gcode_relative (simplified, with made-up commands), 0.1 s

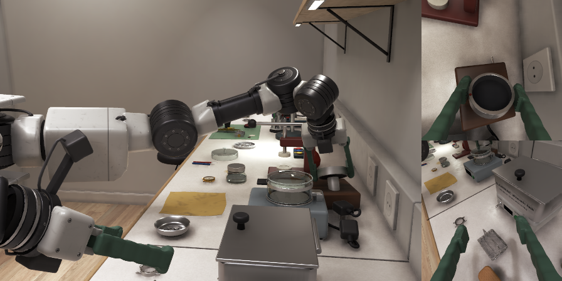R 526 3 147, 41 74 -54, 88 -48 0, 85. L 845 575 83, 23 50 -84, 97 -13 19, 72. Camera 716 -479 410, -17 96 -23, 99 17 -2

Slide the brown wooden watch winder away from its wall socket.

T2 G91 G1 X0.0 Y0.0 Z0.0 A0.0 B0.0 C0.0 S62.9
